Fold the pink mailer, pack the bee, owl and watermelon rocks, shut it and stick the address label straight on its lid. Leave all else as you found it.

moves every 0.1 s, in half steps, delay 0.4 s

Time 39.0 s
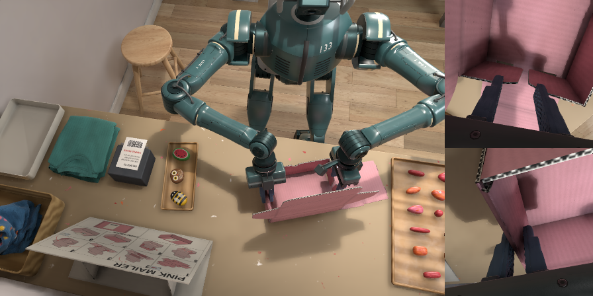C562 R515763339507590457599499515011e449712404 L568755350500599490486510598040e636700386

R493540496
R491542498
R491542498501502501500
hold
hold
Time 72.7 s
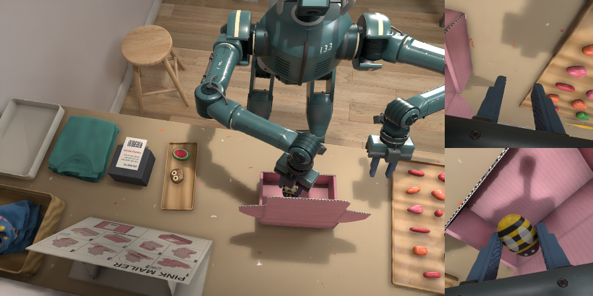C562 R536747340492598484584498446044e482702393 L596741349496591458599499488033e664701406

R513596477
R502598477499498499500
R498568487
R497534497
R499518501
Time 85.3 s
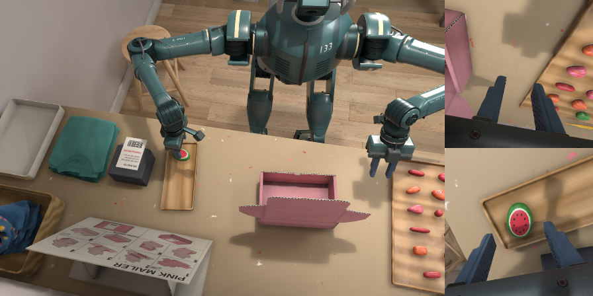C562 R445760385497600501481500402060e417716453 L596741349496591458599499488033e664701406

R499522501
R500514500
hold
hold
R500500500500500500473
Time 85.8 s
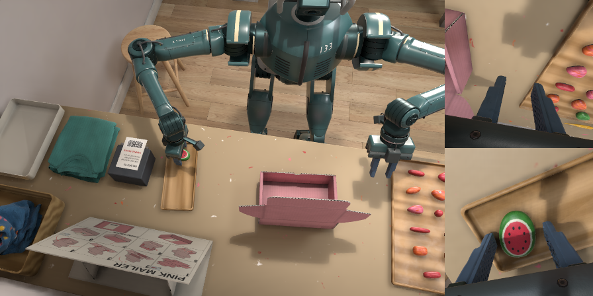C562 R443773385497600501480500402060e417718455 L596741349496591458599499488033e664701406

hold
hold
hold
hold
hold
hold
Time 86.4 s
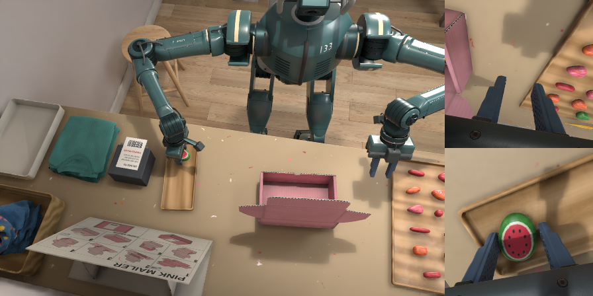C562 R443773385497600501480500402045e417719455 L596741349496591458599499488033e664701406

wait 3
R500466500e503486500 L497494497509474505497
R506432500500498500500 L494486497518448513500
R532418491499482501500 L491482498521442516500
R561422483497466503500 L491484498521442516500
R576440464499458504500 L491486498521440516500e471478482
R581458446499456504500 L491484498522440514500e474480484
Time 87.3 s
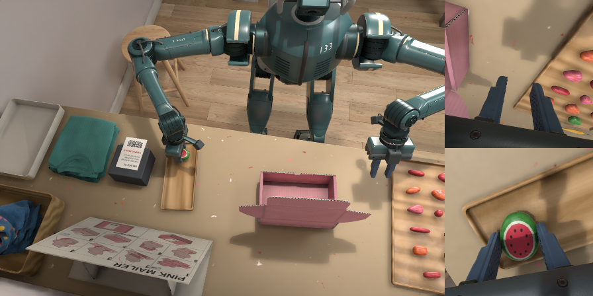C562 R444766385497600500481500402044e417716455 L595740348499593464600504508030e661700403

R580472435497458503500 L491484498520442513500
R581480428497458503500 L491486498519440515500
R581484425496458504500e554472417 L491484498521440516500
R580484427496458504500 L493484499521442516500
R581484428496458504500 L493484499521440516500
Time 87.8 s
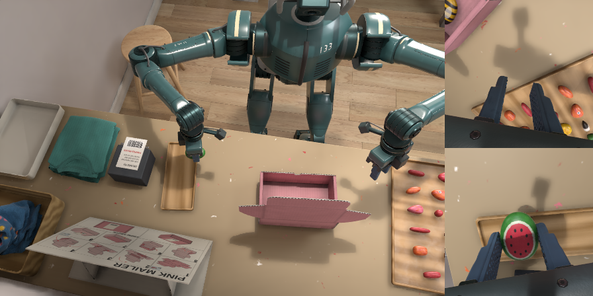C562 R463751374493600497518498402044e423710436 L592735348500599484579510561030e654695398

R584486433497458503500 L491486498521440516500
R592490451496458502500 L490486496519442515500
R600496469494458503500 L491486498519442515500e499494501
R605498479496458504500 L491484498521440516500e503494506
R608500485497458503500 L493484496521440516500
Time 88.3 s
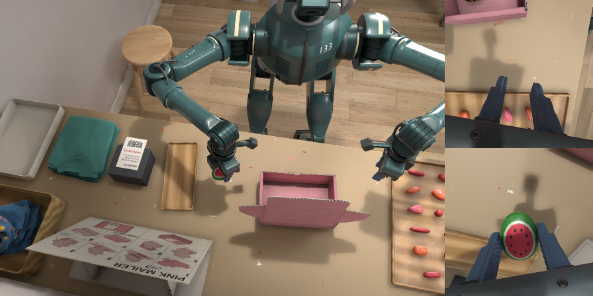C562 R486747354492599492556498417044e440704413 L590731348489599502531501595030e650695395

R608500487497458503500 L493486496519442515500
R607500489496460504500 L493486496519442515500
R607502489496458504500 L493486496521440516500
R603510488497460503500 L493488496521440516500
R577540492499470501500 L491488495521440516500
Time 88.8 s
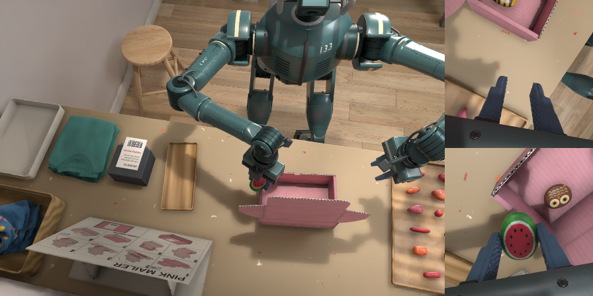C562 R515746347493599486584498446044e459702400 L588727347471595511476482596030e651694396

R548576495497482500500 L490486493521442516500e518498516
R518598498 L485480492528448514500e505494507
R503600500 L484474488538450515500e491494495
R499568499500500500500 L482476484542454516500
R500534500 L482476484542454516500
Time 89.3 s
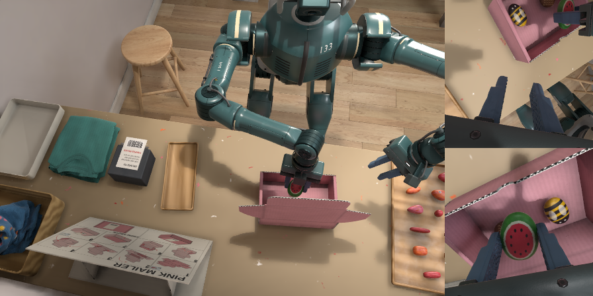C562 R538755344495598482597500475044e476706393 L585723345452587507434458563030e656695399

R499518501 L481476483542454516500
R499516501500500500513 L481476480543456518500
R499510499 L482478478543454518500
L483480477542454516500
L483482477542456516500
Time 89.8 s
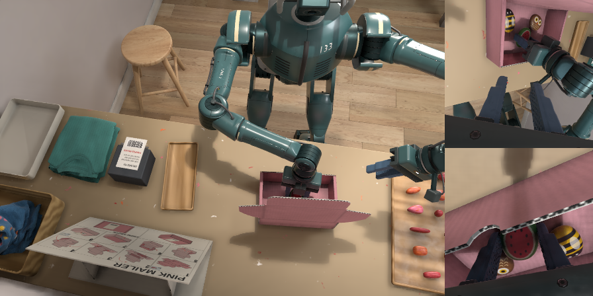C562 R539772344495598481597500475044e476714392 L580716341435575513425434508030e653695397

L482484475543456518500
L481484470549462517500
L481484467553470516500
L481488464557474514500
L481488464556474516500
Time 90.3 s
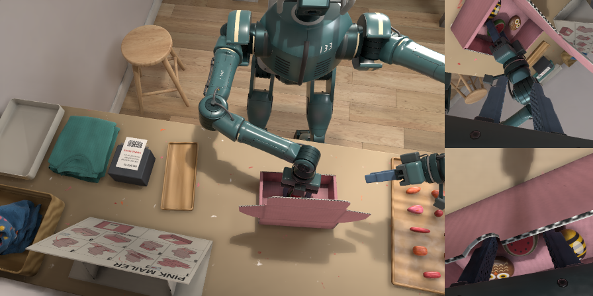C562 R539773344495598482597500475057e476715392 L575710335419558510445433450030e651696395

L481490461556474516500e461508475
L483492463556474516500
L483492463556474516500
L483492463553474516500
L489496476532484510500
